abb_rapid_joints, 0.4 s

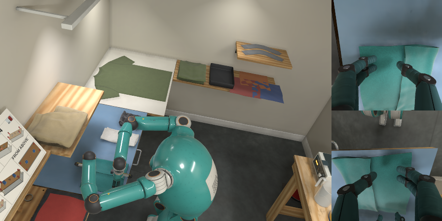R joints 120 5 -81 89 89 -94 7, 336 153 846, 11 -17 -98, -19 96 -19, 43, tips 0 -31 145, 12 29 146, -12 30 147. L joints 90 71 -63 111 -96 75 -18, 517 187 847, 16 -16 -97, 19 -97 19, 43, tips 0 31 145, 12 -30 147, -12 -30 146. Torso joints 401. Base. Camera -113 1119 2351, 17 -75 -64, -94 -33 13
T_ROB_R: MoveAbsJ [120.0,5.4,-80.9,88.6,88.6,-94.3,6.6], vmax, fine, tool0;
T_ROB_R: g_MoveTo 43.2;
T_ROB_R: Set_thumb [0.0,-30.6,145.3];
T_ROB_R: Set_index [11.5,29.4,146.5];
T_ROB_R: Set_middle [-11.5,30.0,146.6];
T_ROB_L: MoveAbsJ [89.7,71.1,-63.2,110.9,-96.1,75.5,-17.6], vmax, fine, tool0;
T_ROB_L: g_MoveTo 43.2;
T_ROB_L: Set_thumb [0.0,30.7,145.5];
T_ROB_L: Set_index [11.5,-29.6,146.6];
T_ROB_L: Set_middle [-11.5,-29.5,146.4];
Set_torso [401.4];
Set_base [0.0,0.0,0.0];

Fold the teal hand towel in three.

T_ROB_R: MoveAbsJ [120.2,3.0,-79.2,85.2,88.0,-90.0,6.0], vmax, fine, tool0;
T_ROB_R: Set_index [11.5,29.2,146.5];
T_ROB_R: Set_middle [-11.5,30.1,146.5];
T_ROB_L: MoveAbsJ [90.6,74.0,-64.2,111.5,-95.7,79.9,-19.6], vmax, fine, tool0;
T_ROB_L: g_MoveTo 43.0;
T_ROB_L: Set_thumb [0.0,30.8,145.5];
T_ROB_L: Set_index [11.5,-30.0,146.4];
T_ROB_L: Set_middle [-11.5,-29.8,146.2];
Set_base [-0.2,0.1,0.0];
